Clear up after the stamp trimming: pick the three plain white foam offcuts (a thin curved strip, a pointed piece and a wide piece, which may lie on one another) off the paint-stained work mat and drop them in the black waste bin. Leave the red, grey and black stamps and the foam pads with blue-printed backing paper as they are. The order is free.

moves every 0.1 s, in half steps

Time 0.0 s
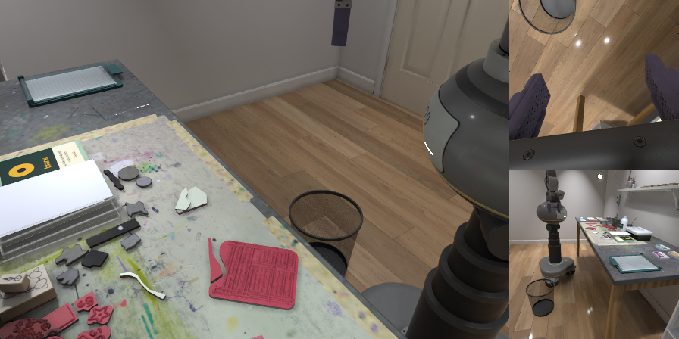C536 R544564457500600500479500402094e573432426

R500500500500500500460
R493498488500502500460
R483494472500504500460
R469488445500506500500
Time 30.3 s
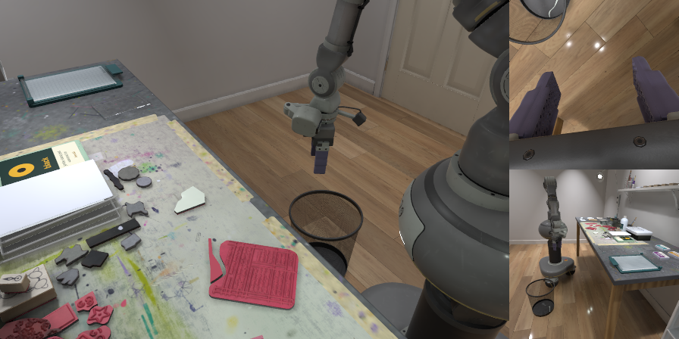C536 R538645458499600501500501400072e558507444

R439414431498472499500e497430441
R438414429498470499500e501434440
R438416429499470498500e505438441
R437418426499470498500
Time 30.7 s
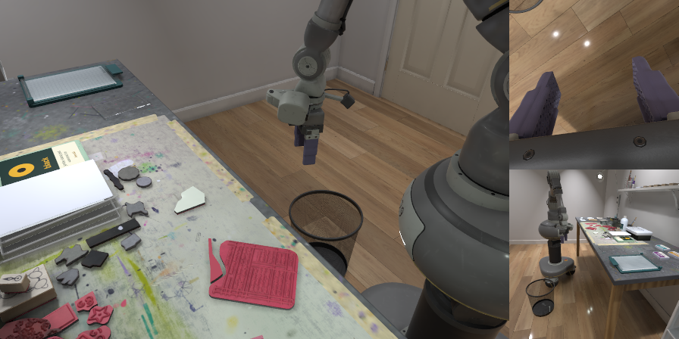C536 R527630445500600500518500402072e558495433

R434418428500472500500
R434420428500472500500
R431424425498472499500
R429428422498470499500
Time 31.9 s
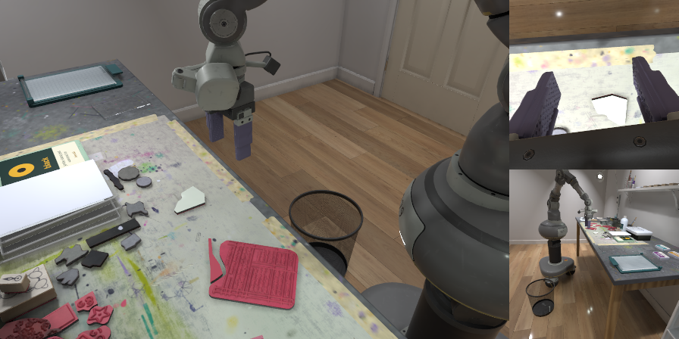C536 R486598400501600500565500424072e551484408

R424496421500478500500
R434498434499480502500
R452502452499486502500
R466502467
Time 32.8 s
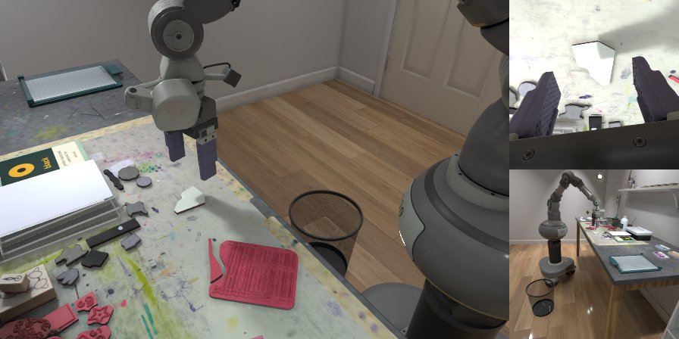C536 R473598387500600500574500432072e540491402

R499514498
R497532495
R495550494
R495558494e471532506
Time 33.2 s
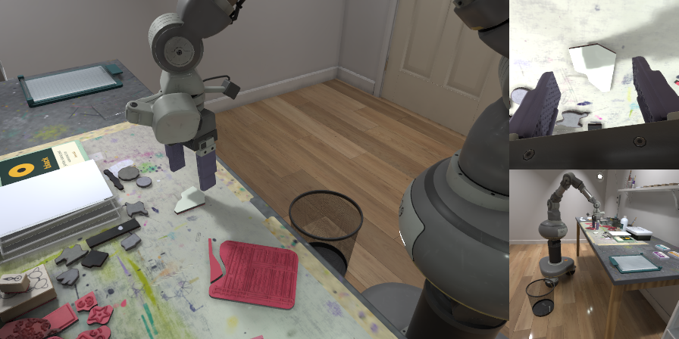C536 R472605386500600500574500432072e538494402

R497558497
R499550498
R501538498
R501526498
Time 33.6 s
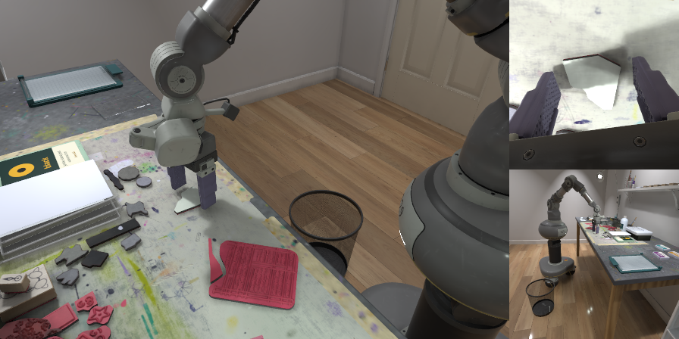C536 R472614386500600500574500432072e533499403

R500518500
R500512500
hold
hold
R500504500500500500478
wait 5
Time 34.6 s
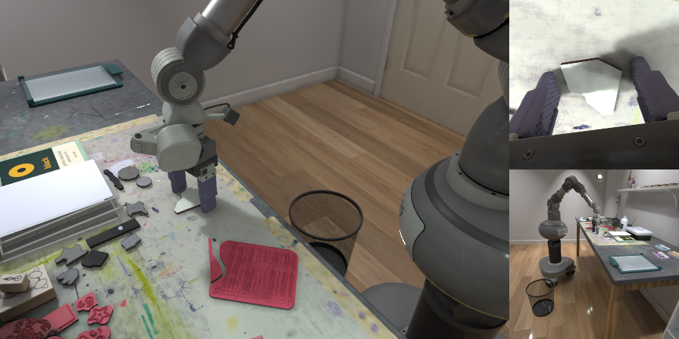C536 R472615386500600500574500432072e532500403

hold
hold
hold
R500504500500498500497
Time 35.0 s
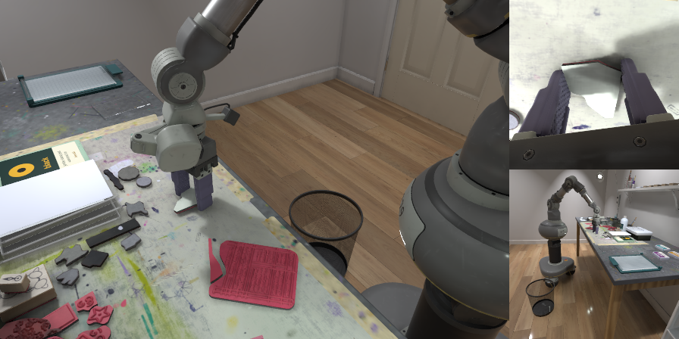C536 R472615386500600500574500432049e532500403

hold
R500498500500500500500
R500494500
hold
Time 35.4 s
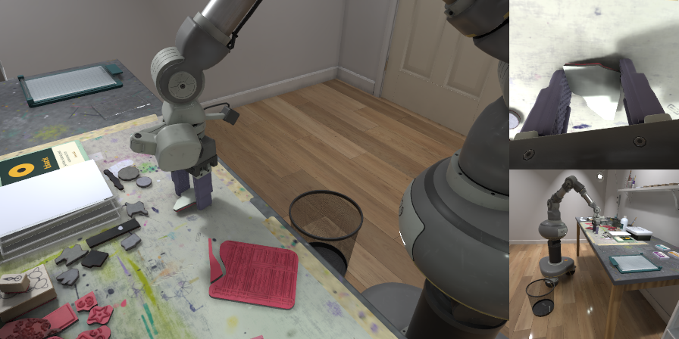C536 R471615386500600500574500433049e532500403

hold
hold
R501484502
R503464503
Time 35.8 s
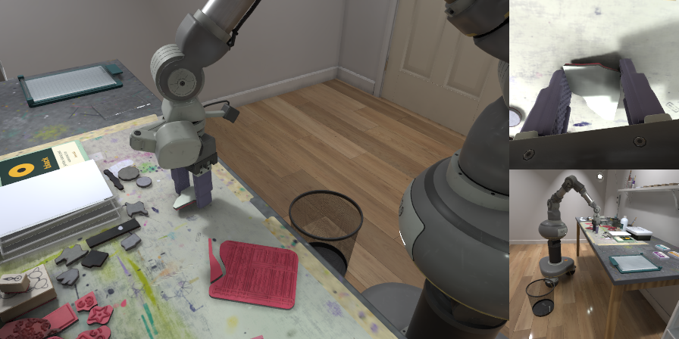C536 R472613386500600500574500433049e533500403

R508440509
R511428512
R510434516
R509450513
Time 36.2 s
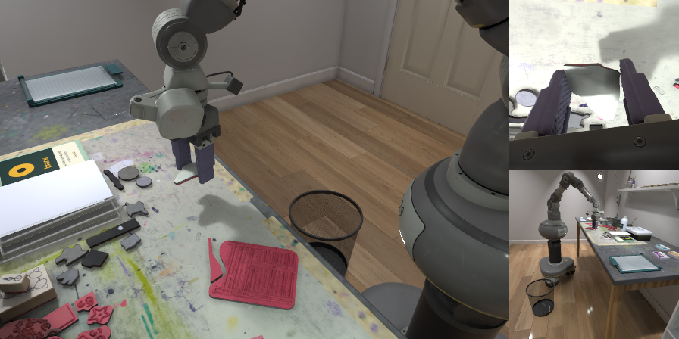C536 R473601388500600500574500433049e539493404

R506472508
hold
hold
hold
hold
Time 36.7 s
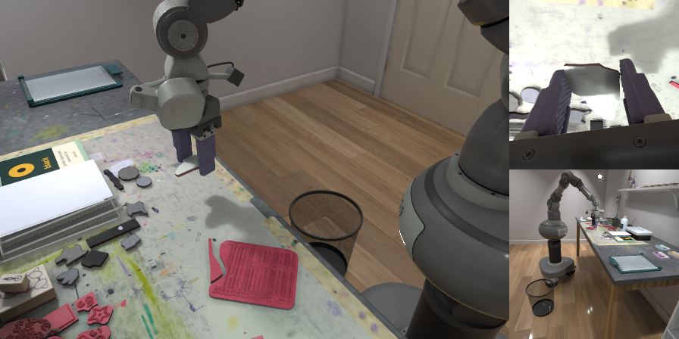C536 R474599389500600500574500433049e541491404

R514498517
R528496538
R549496565
R562498584
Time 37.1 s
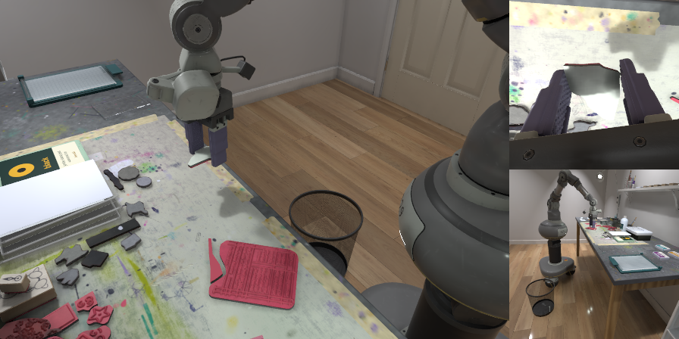C536 R480598397500600500574500433049e545489407

R573502597502500501500
R576508602
R576520602504500499500
R574528602504500499500
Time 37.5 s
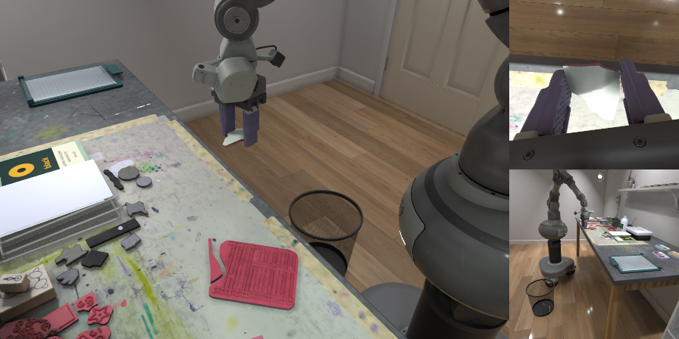C536 R493601416499600501574502433049e555484414

R572538601504500499500
R570544599504500501500
R569552598504500501500
R567558596504500501500
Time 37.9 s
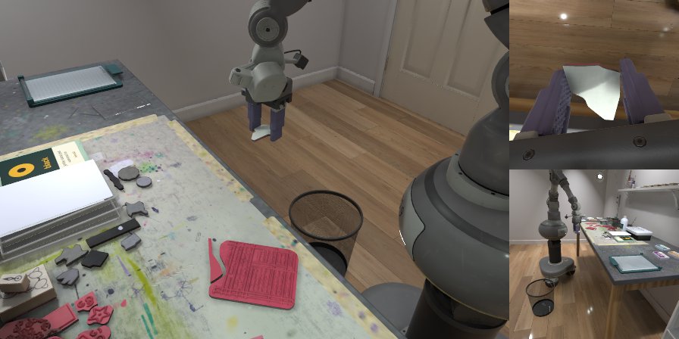C536 R506610435498600504574504433049e560485422

R564564592504500499500
R562566592506502500500e508534555
R561570589e507540554
R559572589506500502500e504544556
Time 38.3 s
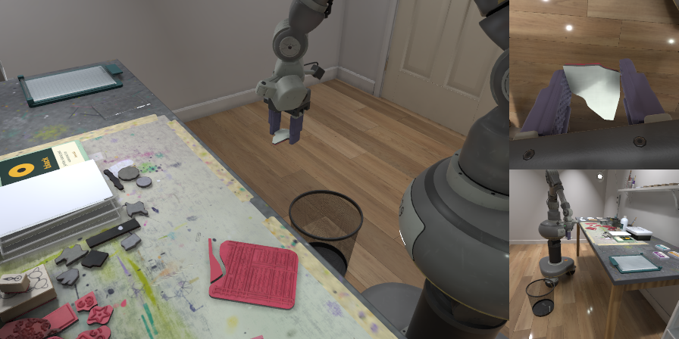C536 R518623452498600506574505433049e562491432

R557576588506500502500
R557576588506500502500
R557578586506500502500
R556578586506500502500
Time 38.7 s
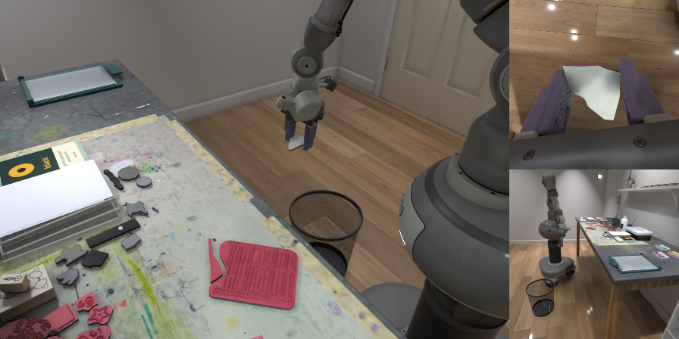C536 R528637468497600509574508433049e563501443

R554580583506500502500
R554582585506500502500
R554582585506500502500
R552582583506500502500
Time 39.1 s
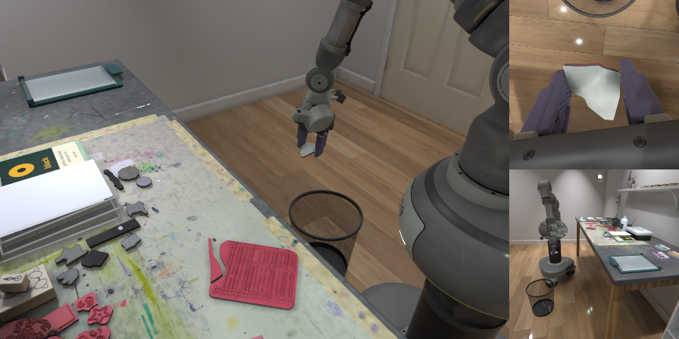C536 R539653484496599511574510433049e566515454

R552584583506500502500
R551588580506500502500
R551590580
R550590578506502500500
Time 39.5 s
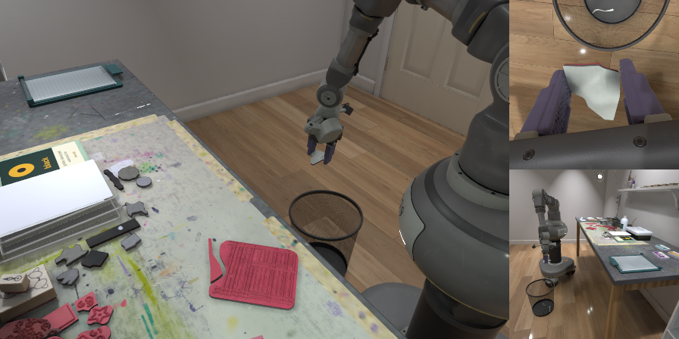C536 R548669499496599513574512434049e573532463

R546592577506502502500
R544596574506500502500
R543600572
R540602567504500501500
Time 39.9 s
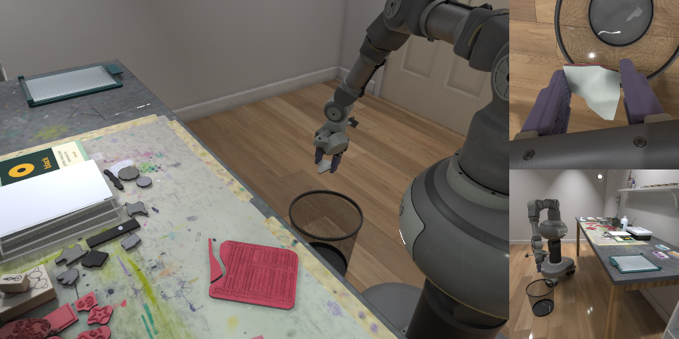C536 R557688512496599515574513434049e584553469

R535606559
R530608553
R523604540
R517592528504500501523
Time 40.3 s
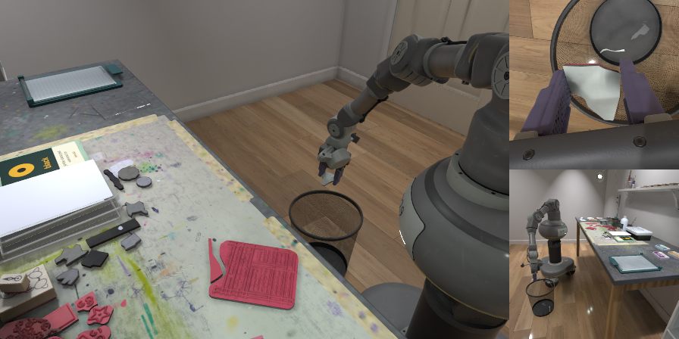C536 R562707521495599515574514434049e592581467

R510572516
R503550509
R501528504
hold
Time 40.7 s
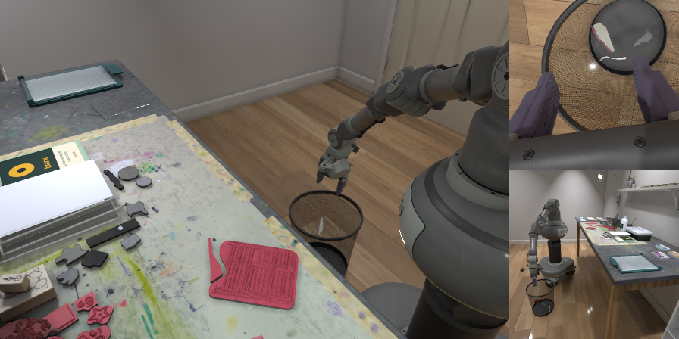C536 R564716522495599517574515434072e591597460

hold
hold
hold
hold
hold
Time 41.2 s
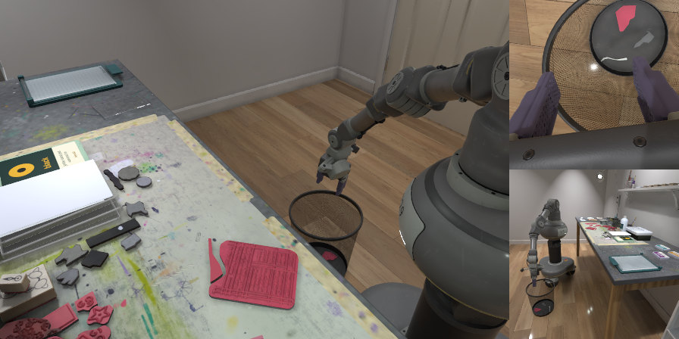C536 R563716523495598517574515434072e590597460

R499480498
R499460496
R502430494
R505410491498500499522
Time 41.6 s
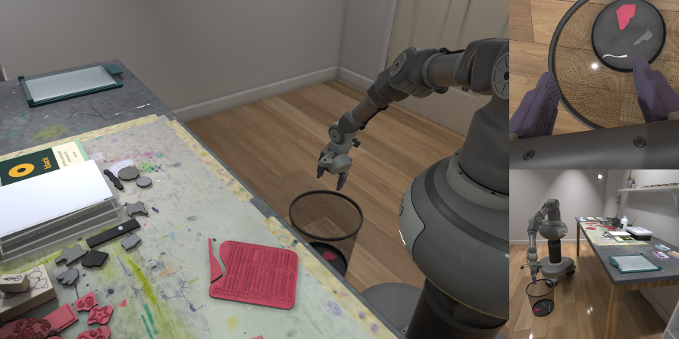C536 R563708522495598518574516434072e592587464

R504392495
R502388499
R499398504
R498414506
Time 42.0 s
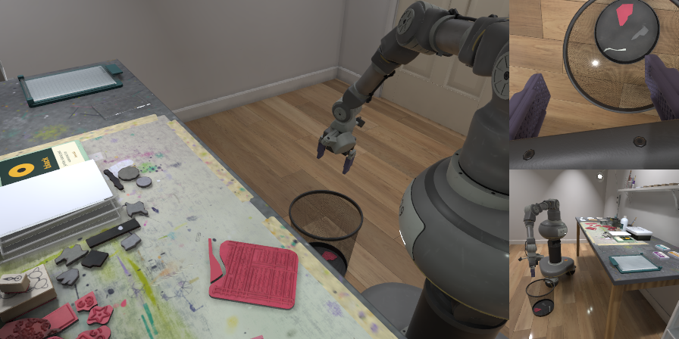C536 R564689522495598517574515434094e593564470

R496438505
R497458503
R498478501
hold
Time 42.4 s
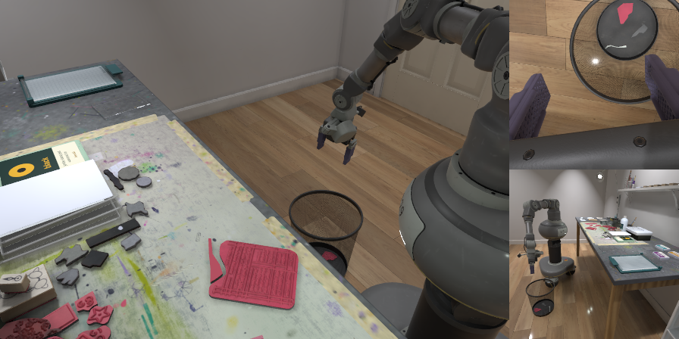C536 R563681522495598517574515434094e594556471

hold
hold
hold
hold
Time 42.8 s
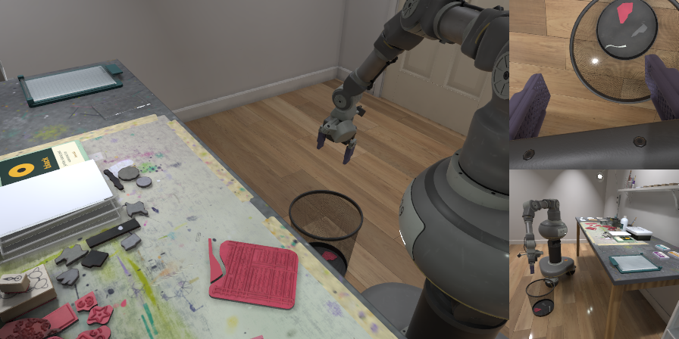C536 R563681523495598517574515434094e594556471

hold
hold
hold
hold
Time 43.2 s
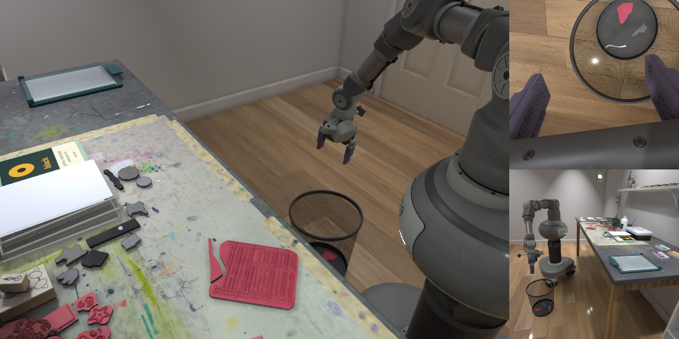C536 R563681523495598517574515434094e594556471

done
